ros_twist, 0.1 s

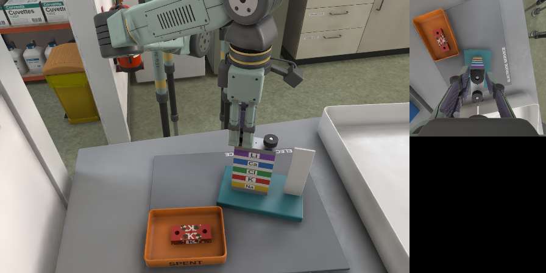R 737 126 189, 0 0 -100, -97 22 0, 34. Base. Camera 1163 66 559, -74 -2 -67, -1 100 -2

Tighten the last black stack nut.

twist: {linear: {x: 0.001, y: -0.004, z: 0.003}, angular: {x: 0.00, y: 0.01, z: 2.05}}
gripper: {position: 0.034}
cmd_vel: {linear: {x: 0.000, y: 0.000}, angular: {z: 0.00}}
